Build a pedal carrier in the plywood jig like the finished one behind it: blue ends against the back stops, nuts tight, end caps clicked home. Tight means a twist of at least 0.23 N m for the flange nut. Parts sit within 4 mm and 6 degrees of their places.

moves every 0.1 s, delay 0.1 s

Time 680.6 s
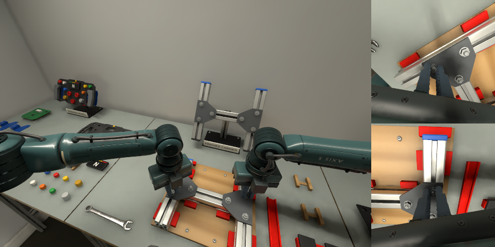C536 R544622317501600499598499482012e613558291 L487621320500600499594500535012e416557296

R500500500500560500500 L500500500500561500500
R500500500500561500500e500500500 L500500500500561500500
R500500500500557500500 L500500500500557500500
R500500500500537500500 L500500500500537500500
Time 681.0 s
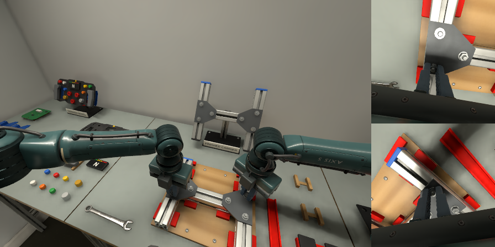C536 R544622317501600499550499413012e613559290 L487622320500600500587500451012e416554297

hold
hold
R500500500500500500500 L500500500500500500500
R500500500500500500510 L500500500500500500510
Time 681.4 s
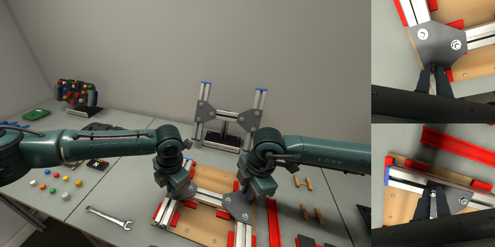C536 R544622317501600499520499402012e613560290 L487622320500600500567500426012e416554297

R500500500500500500507 L500500500500500500507
hold
hold
R500500500500496500500 L500500500500496500500
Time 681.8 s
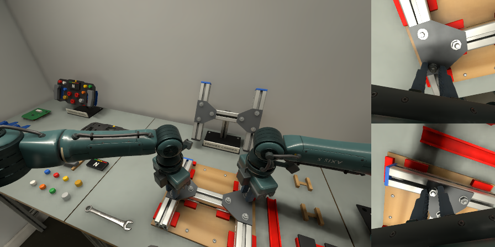C536 R544622317501600499520499402019e613560290 L487622320500600500567500426022e416554297

R500500500500476500500 L500500500500476500500
R500500500500454500500 L500500500500454500500e500501500
R500500500500442500500 L500500500500442500500
R500500500500440500500 L500500500500439500500
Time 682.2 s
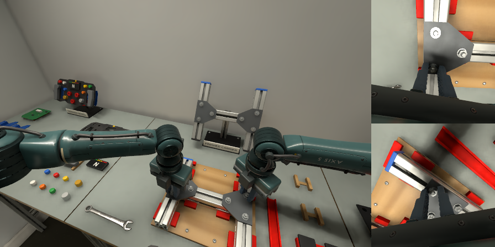C536 R544622317501600499559499420019e613559290 L487622320500600500592500461019e416555297

R500500500500440500500e501495501 L500501500500439500500
R500500501500439500500 L500501500500439500500
R500500501500439500500 L500500500500439500500e499504499
R500500500500439500500 L500500500500440500500
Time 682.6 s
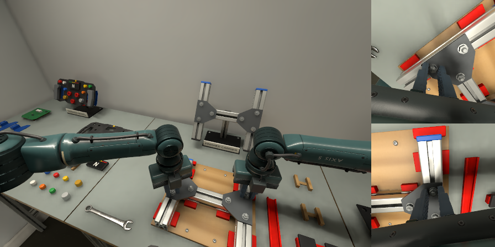C536 R544622317501600499600499494019e613558291 L487622320500600500589500546019e416557296

R500500500501439500500 L500500500500440500500
R500500500500439500500 L500500500500439500500e500505499
R500500500500439500500 L500500500500439500500
R500500500500439500500 L500500499500439500500
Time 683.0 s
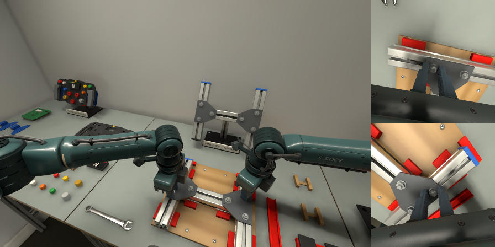C536 R544622317501600499569500572019e613557291 L487622320500600500522500597019e416559296

R500500500500439500500e499495502 L500500499500439500500
R500500500500440500500 L500500500500440500500
R500500500500440500500 L500500500500440500500e501506499
R500500499500440500500 L500500501500439500500
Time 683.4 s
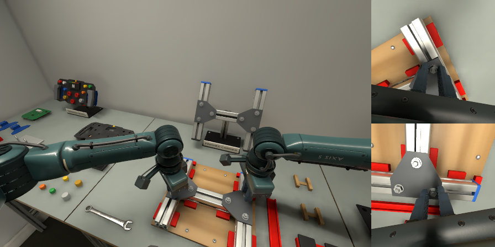C536 R544622317501600500489501599019e613556292 L487622319500600500440500580019e416563295

R500499500500439500500 L500500500500439500500
R500500500500439500500 L500501500500439500500
R500500500500439500500 L500500500500440500500e501507498
R500500500500439500500 L500500500500440500500
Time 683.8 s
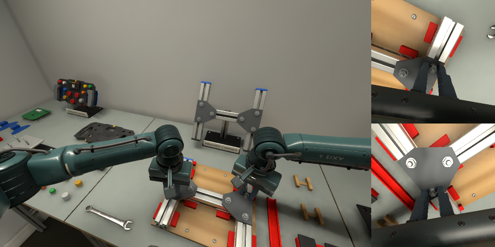C536 R544622317500600500417501556019e613555292 L487622320500600500400500505019e416566294

R500500500500439500500 L500499500500439500500
R500500500500439500500e499495502 L500500500500439500500
R500500500500440500500 L500500500500439500500e501510497
R500500500500444500481 L500500500500443500481
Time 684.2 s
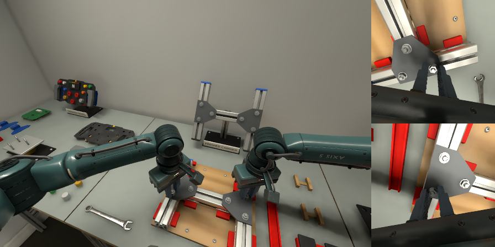C536 R544622317500600499404500472019e613554292 L487621320500600499432499427019e417570293

R500500500500464500500 L500500500501464500500
R500500500500485500500 L500501500500486500500
hold
R500500500500504500500 L500501500500504500500
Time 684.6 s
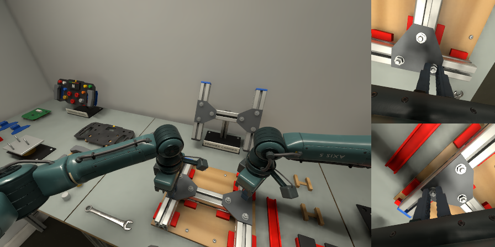C536 R544622317500600499425500434012e613553292 L487621320500600499469499405012e417573292

R500500500500525500500 L500501500500524500500
R500500500500547500500 L500501500500546500500
R500500500500558500500 L500501500500559500500e497487504
R500500500500560500500 L500501500500561500500
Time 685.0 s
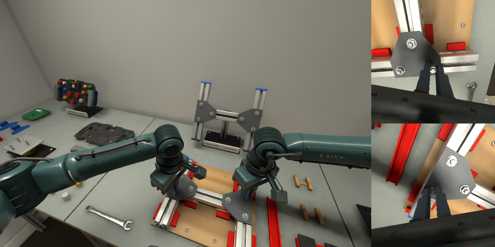C536 R544622317500600499407500462012e613553292 L487621320500600499440500420012e417572293

R500500500500561500500 L500501500500561500500
R500500500500561500500e500500500 L500501500500561500500
R500500500500560500500 L500501500500560500500
R499500500500561500500 L500501500500560500500
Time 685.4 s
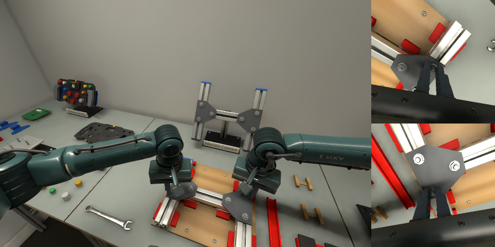C536 R544622317501600500417501556012e613555292 L487622320500600500400500505012e416567294

R499500500500561501500 L500501500500561500500e499489503
R499500501500560501500 L500501500500561500500
R499500501500560501500 L500501500500561500500
R499500501500561500500e501500500 L500501500500561500500
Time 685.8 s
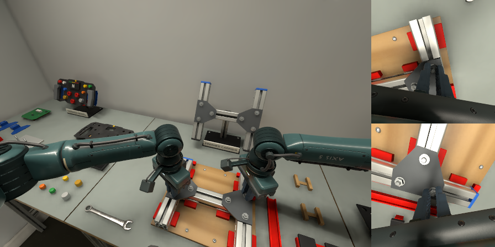C536 R544622317501600499489501599012e613556291 L487621320500600500440500580012e416562295

R499500500500561500500 L500501500500561500500
R499500500500561500500 L500501500500560500500
R500500500500561501500 L500501500500560500500e501491502
R500500500501561501500 L500501500500561500500
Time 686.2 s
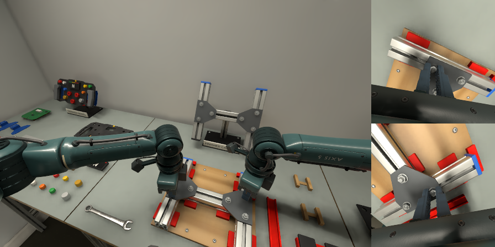C536 R544622317501600499569500572012e613557291 L487621320500600500522500598012e415560296

R500500501501561500500 L500501500500561500500
R499500501500561500500 L500501500500561500500
R499500501500561500500e501501500 L500501500500561500500
R500500500500561500500 L500501500500561500500
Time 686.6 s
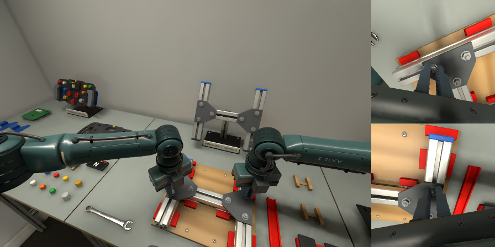C536 R544622317501600499600499493012e613558291 L487622320500600500589500546012e416557296

R500500500500560500500 L500501500500561500500e500493501
R500500500500561500500 L500501499500561500500
R500500500500561500500 L500501499500561500500
R500500500500557500500 L500501500500557500500
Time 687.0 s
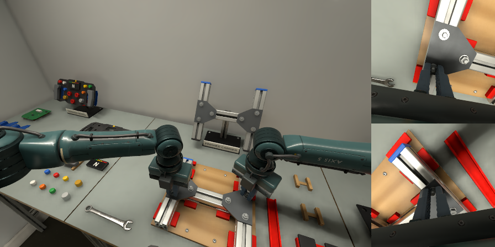C536 R544622317501600499567499426012e613559290 L487622320500600500596500471012e416555297

R500500500500536500500 L500501500500537500500
R500500500500514500500
hold
hold
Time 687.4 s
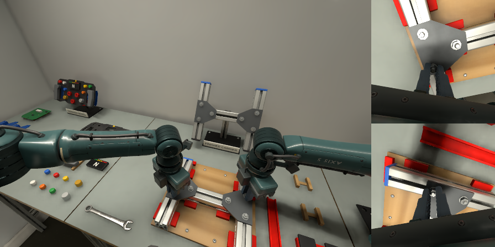C536 R544622317501600500520499402012e613560290 L487622320500600500567500426012e416554297

R500500500500500500510 L500500500499500500510
R500500500500500500507 L500500500499500500507
hold
hold
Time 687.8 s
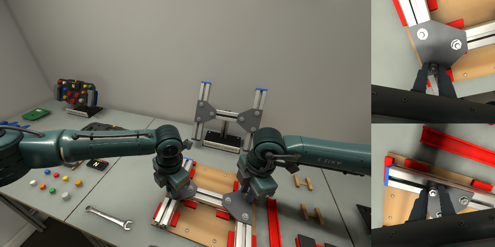C536 R544622317501600499520499402019e613560290 L487622320500600499567499425019e416554297

R500500500500496500500 L500500500501496500500
R500500500500476500500e500495501 L500500500500475500500e500499501
R500500500500454500500 L500500500500453500500
R500500501500442500500 L500500501500442500500
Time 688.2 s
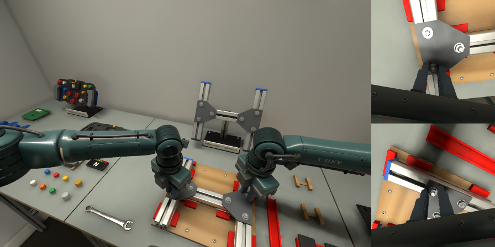C536 R544622317501600499532499405019e613560290 L487622319500600500576500435019e416554297

R500500500500440500500 L500500500500440500500
R500500500500439500500 L500500500500439500500e501503500
R500500500500439500500 L500500500500439500500
R500500500500439500500e499495502 L501500500500439500500
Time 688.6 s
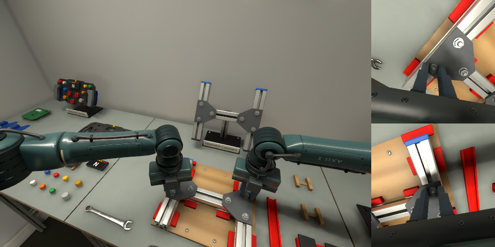C536 R544622317501600499596499472019e613559291 L487622320500600500597500525019e416556296

R500500500500439500500 L500500500500439500500
R500500500501439500500 L500500500500439500500
R500500500500439500500 L500501500500440500500
R500500500500439500500 L500500500500439500500e500505499
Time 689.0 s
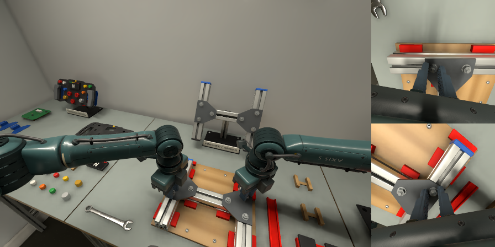C536 R544622317501600500583500556019e613557291 L487622320500600500543500590019e416558296

R500500500500440500500 L500500500499439500500
R500500500500440500500 L500500500500440500500
R500500500500439500500e499495502 L500500500500440500500
R500500500500439500500 L500500500500439500500
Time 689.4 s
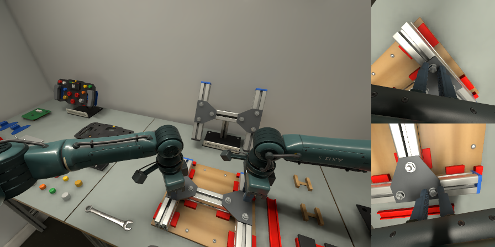C536 R544622317501600499511500599019e613557291 L488622320500600500459500591019e416561295

R500500500500439500500 L499500500500439500500e501506499
R500500500500439500500 L500500500500439500500
R500500500500439500500 L500500500500439500500
R500500500500440500500 L500500500500439500500
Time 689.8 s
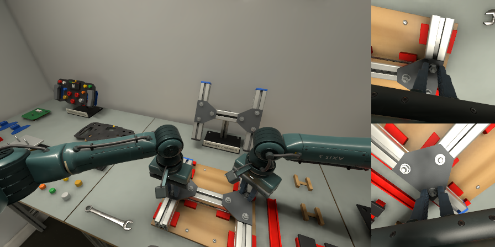C536 R544622317500600500431501572019e613555292 L487622320500600500404500526019e416564295

R500500500500439500500 L500500500500439500500e501508498
R500500500500439500500 L500500500500440500500
R500500500500440500500e499494502 L500500500500440500500
R500500500500440500500 L500501499500440500500
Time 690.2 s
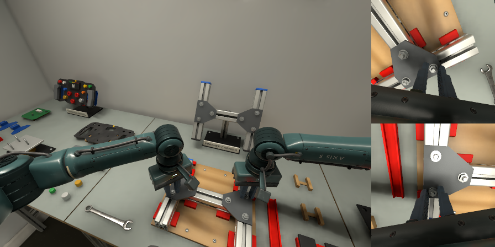C536 R544622317500600499400500493019e613554292 L487621320500600499418500443019e416568294

R500500500500443500481 L500500500500443500481
R500500500500463500500 L500500500500463500500
hold
hold
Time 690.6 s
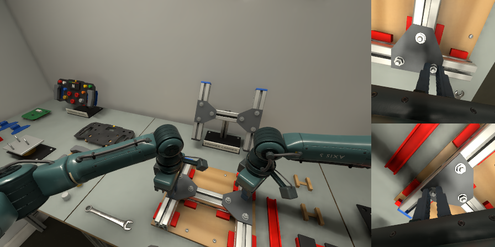C536 R544622317500600499425500434012e613553292 L487622320500600499469499405013e417573292

R500500500500500500500 L500501500500500500500
R499500501 L502501499
R498500501500504500500 L503501499500504500500
R498500501500524500500 L503501499500524500500e500492503
R498500501501546500500 L503501499500546499500
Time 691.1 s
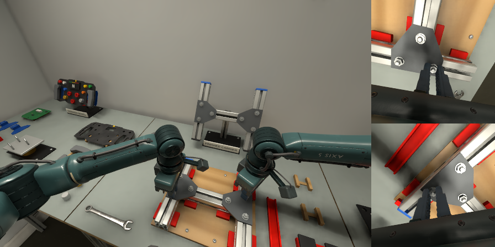C536 R544622318501600499421500438012e613553293 L488622320499600500465499406012e418573292

R498500501501558501500 L503501499499558499500
R498500501501561501500 L503501499499561499500
R498500501500561501500 L503501499499562499500
R498500501500561501500e500500500 L503501499499562499500e498488503
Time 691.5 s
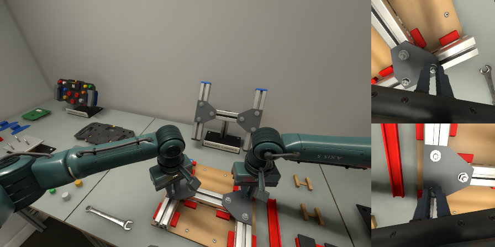C536 R544622318502600500400502504012e613555292 L488622320499600500413499451012e417569294

R497500501501561501500 L503501499499562499500
R497500501501561501500 L503501499499561499500
R497500501501561502500 L503501499499562498500
R497500501501561502500 L503501499499562498500
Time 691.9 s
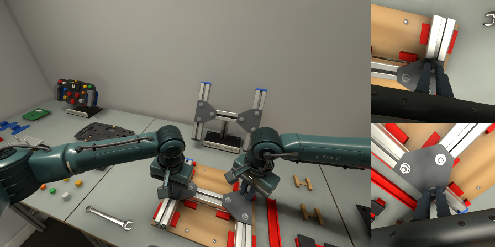C536 R544623318502600499447502585012e612555293 L488622320499600500411499545012e417565295

R497500501501561502500 L503500499499562499500e501490503
R497500501501557501500e501500500 L503500499499557499500
R497500501501537501500 L503500499500538499500
R497500501501515501500
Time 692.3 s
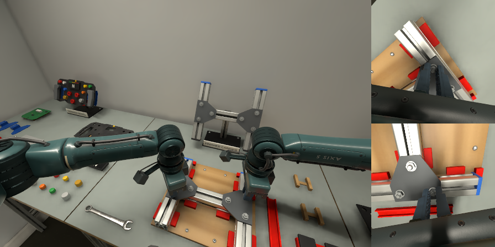C536 R544622317502600499518501598012e613556292 L487622320499600500464500593012e416561296

hold
hold
R497500501501521502500 L503501499499522499500
R497500501501542502500 L503501499499543499500
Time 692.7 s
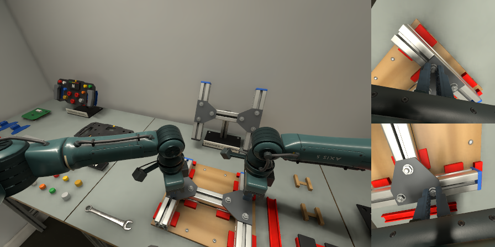C536 R544622317502600499530500595012e613556292 L488622320499600500476499597012e416560296

R497500501501551502500 L503501499499552499500
R497500501501552501500 L503501498499553499500
R497500501501553501500 L503501498499553499500e500494501
R497500501501553501500 L502501498499553499500
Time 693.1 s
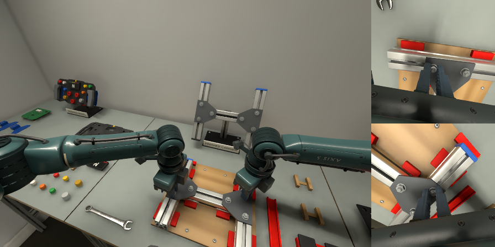C536 R544622317502600499587499550012e613557292 L488622320499600500549500587012e416559296

R498500501501553501500 L502501499499554499500
R499500501500553501500e501500499 L501501499499554499500
R500500501500553501500 L500500499499554500500
R500500501501553501500 L499500499500554500500e500493501
